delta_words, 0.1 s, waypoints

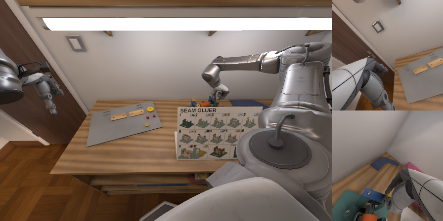R 350 503 621, 0 100 1, 100 0 8, 2, tips 17 39 132, 17 66 135, 7 48 68, -11 46 60. L -422 288 341, 0 100 0, 50 0 -86, 104, tips 9 10 133, 25 -112 135, 6 -113 135, -11 -113 131. Base. Head -30 44. Camera 649, 0 70 71, 100 0 0

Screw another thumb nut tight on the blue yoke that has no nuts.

R right 1 up 1 near 2 tipnear 1 cw 1 close 2t499495500i500502500m500500502r500499504 L near 1 tipaway 0 B500500500 E497499
